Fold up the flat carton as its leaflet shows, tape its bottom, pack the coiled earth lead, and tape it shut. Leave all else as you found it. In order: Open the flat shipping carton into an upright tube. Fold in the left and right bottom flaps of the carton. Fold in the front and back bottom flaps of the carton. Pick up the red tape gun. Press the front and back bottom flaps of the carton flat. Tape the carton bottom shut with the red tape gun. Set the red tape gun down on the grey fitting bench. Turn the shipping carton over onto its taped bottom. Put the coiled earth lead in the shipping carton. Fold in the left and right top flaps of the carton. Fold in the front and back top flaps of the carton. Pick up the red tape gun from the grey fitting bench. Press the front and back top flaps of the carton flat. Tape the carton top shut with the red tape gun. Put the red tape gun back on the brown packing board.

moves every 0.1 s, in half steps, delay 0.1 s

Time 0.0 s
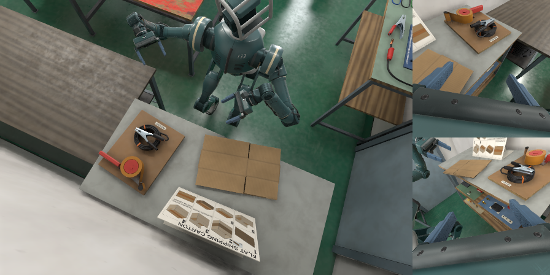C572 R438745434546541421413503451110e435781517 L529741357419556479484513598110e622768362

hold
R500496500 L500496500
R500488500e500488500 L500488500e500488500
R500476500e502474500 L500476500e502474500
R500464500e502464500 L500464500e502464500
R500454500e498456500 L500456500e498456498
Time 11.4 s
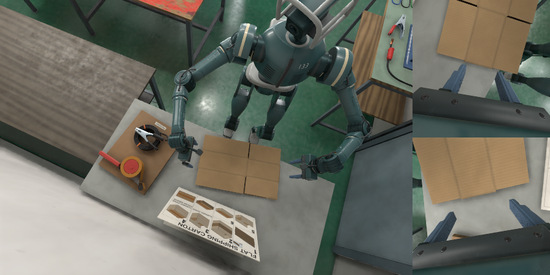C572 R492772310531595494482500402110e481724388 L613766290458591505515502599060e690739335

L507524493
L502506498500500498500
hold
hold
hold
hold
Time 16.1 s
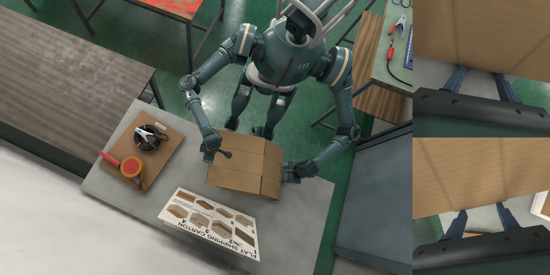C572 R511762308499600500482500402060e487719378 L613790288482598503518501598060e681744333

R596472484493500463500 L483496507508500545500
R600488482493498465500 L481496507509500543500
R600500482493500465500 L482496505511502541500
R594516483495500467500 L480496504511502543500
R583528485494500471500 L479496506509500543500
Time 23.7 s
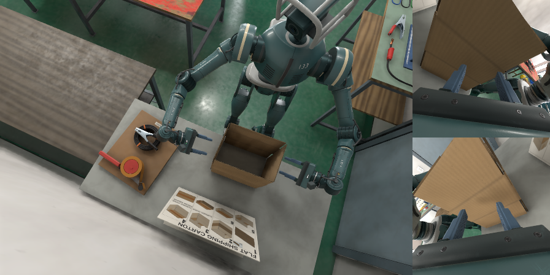C572 R510746314591538483466543416060e481734395 L597745294420538546529457585060e678741331

R490448477472496520500 L509450519466504503500
R490448477470496520500 L509450519466504503500
R488448477470496522500 L509450519466504503500
R488446477472496522500 L509450519464504503500
R490450477474498520500 L507454517468504501500
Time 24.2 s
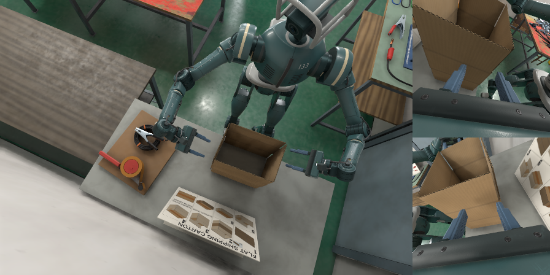C572 R507732308583550475464512407060e480726391 L599732299420550534533488594060e687737332

R495470486483498513500 L505470510480504500500
hold
hold
hold
R506500498500502498532 L494500502500500500532
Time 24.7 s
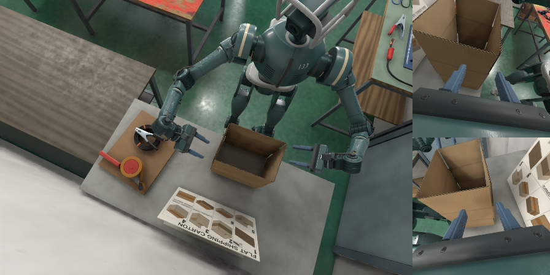C572 R506727305579553471465500406060e480723389 L600727301421553529535500594060e689734332

R514502497 L490498501
R518504497 L488498503500502500500
R518504497 L488498501
R518502495 L490498501
R519502493500502500500 L488496503
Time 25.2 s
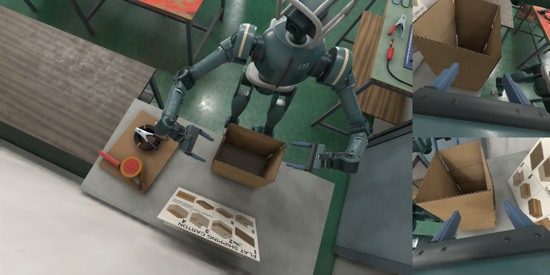C572 R510727304579553470465500407092e480724390 L597726302421553530536500593092e688734331

R527502490 L475498508
R535502487 L465500513
R539508485 L461508517
R541514485 L459514517
R548518482 L452518518e470518496
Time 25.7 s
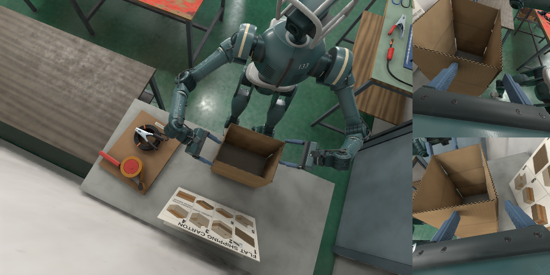C572 R517728302579553469464500407092e482725388 L590726304421553530536500593092e684734329

R556520478 L444522522
R554530478 L446530520
R543532483 L459532517
R527522490 L475522512
L489510507
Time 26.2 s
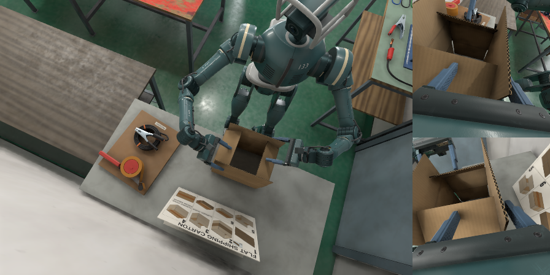C572 R530735297579553470464500407092e486729384 L578733309421554529535500594092e677739329

hold
hold
R508518497 L497516514502504500460
R512532495500502500500 L496530524502504500460
R510538497 L500534528502504500460
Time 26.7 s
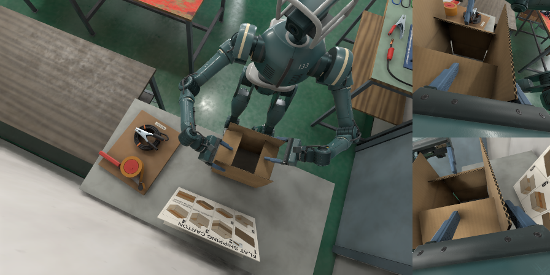C572 R532737296579553470464500407092e486730384 L577735311421553530535501594085e677740329

R504536496 L504536528502504498460
R500530494 L504536526504504496460
R498524496 L504526522504504496460
R498516500 L507516519504504496460
R498508500 L507506513502502498460
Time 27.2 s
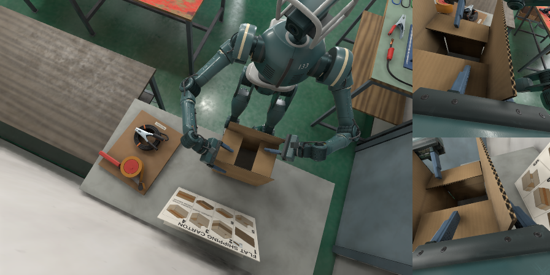C572 R533743296579553469464501407092e487734385 L578740317421553530536501593040e680744333

L504504506502500498465
L502504500504500498500
L500504498513500493500
L500506496525500488500
L500506498533502487500
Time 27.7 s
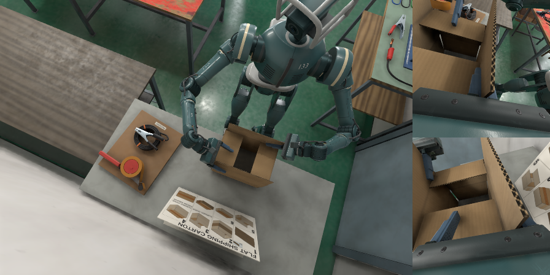C572 R533744296579553469463501407092e487734385 L578740318421553532536496593004e680744333

L500506496535502485500
L498506496537502485500
L498506496537502485500
L500506498537502483500
L500506498539502483500
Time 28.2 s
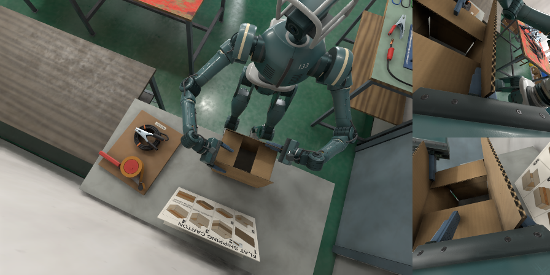C572 R533744296579553469463501407092e487734385 L578740317428548550533461586003e675742330

L500506498539502483500
R498500498 L500506498537502483500
R504474496501500508500 L498506498537502483500
R513444493505500516500 L498506500537502483500
R524428496508500523500 L500506500537502483500
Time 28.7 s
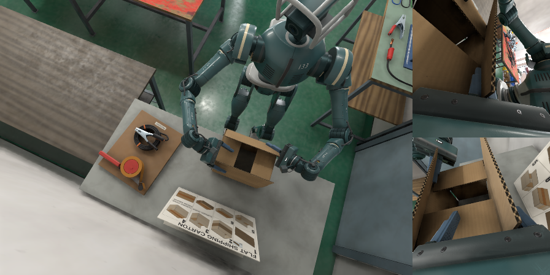C572 R533742296578554469463501407092e487732384 L578741316433539564527433569003e669741328

R532424499508500527500 L502508502533506483500
R532440503508500525500 L500506500521502492500
R531456509508500523500
R531480518508500521500 L500504502
R528498528507500517500
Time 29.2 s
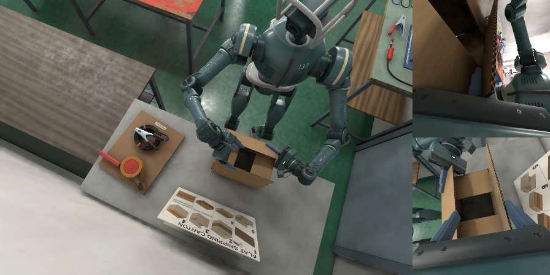C572 R542724297563574475463500407092e489718376 L578741316436531571521419555003e665741327

R523514534505500510500
R519526536
R516544531502498502500
R512558525
R507544515
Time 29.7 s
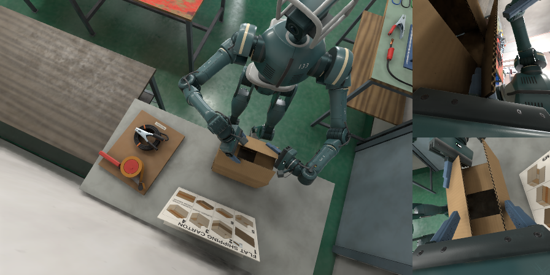C572 R546728304556579475462498407093e487718378 L578741316437531571521419555003e665741327

R504526506506498498500
R500514502
hold
L498502498500500500500
hold
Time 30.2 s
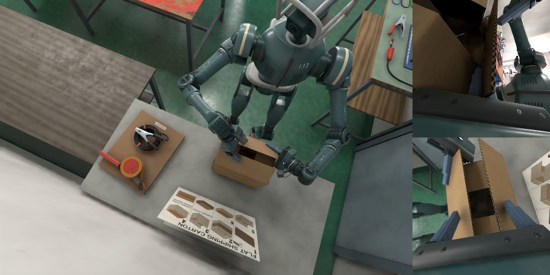C572 R547732306556579475463498407092e486721380 L578741316437531571521419555003e665741327

hold
hold
R500514500 L500502498502500498514
R500518500 L500502498502500498513
R500518500 L498504498
R498518500504500498497 L500502494
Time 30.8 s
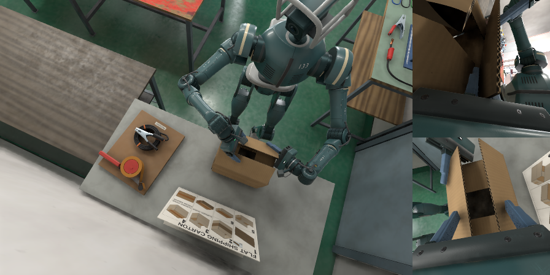C572 R547732306557579476463498407093e486721380 L578741316437532571522420555011e665741327

R498518500504500498496 L514496481506500498500
L529490462508500497500
L542484447
L549482440
R498520498 L551482442496500500500
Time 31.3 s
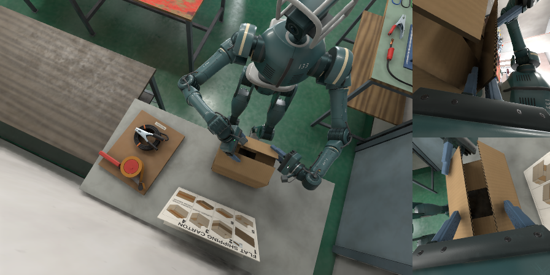C572 R547733306558578476463499407089e486721380 L583738310437529572521417551016e665738326

R498528498 L544478449494498500500
R498542500502500502506 L544474453485496493500
R498550500 L550470454475492488500
R498550500 L552468456467490487500
R500546502504498500496 L552468456465490487500
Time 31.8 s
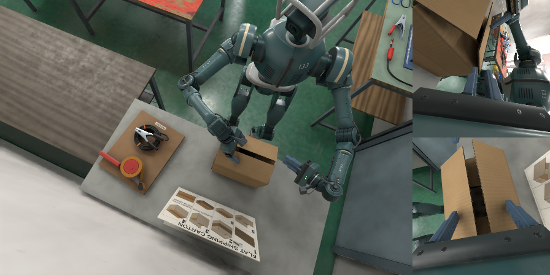C572 R547737306557578476463498407096e486723381 L596732297437540566515422561016e668728322

R500538502 L549468458465492485500
R500526500 L550468456465492485500e536444499
R500492500 L552468456465490485500e540446503
R500462502 L552468456467490485500e532454505
R498444502 L552466456467490485500
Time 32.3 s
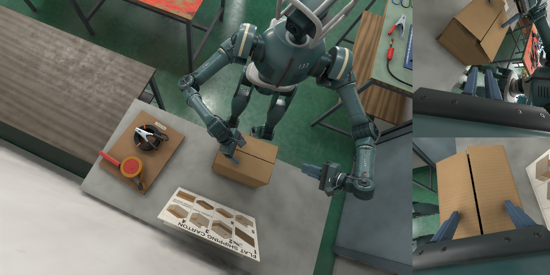C572 R547739306557578476463499407093e486724382 L610723285439567542499446584016e679715322

R494440504500502500500 L551464458465490485500
R497438514498506496500 L553464458465490485500
R502438528497512492500 L554464456465492485500
R509450541493520485500 L554464456465492487500
R514468551491524483500 L554462456465490487500
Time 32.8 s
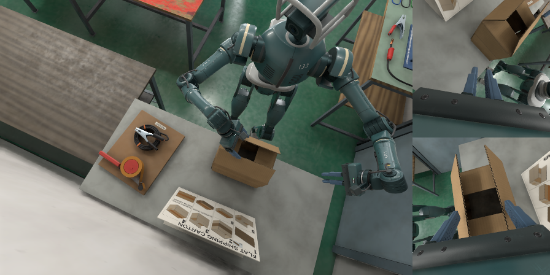C572 R547723309558577473459500409092e484718381 L625713273447584512486477596016e685705324

R514478547491524483500 L554462456465490485500
R511484537493518485500 L551462458465490485500
R506492521497510492500 L554460456465490485500
L554460456465490487500
L547466462471492488500
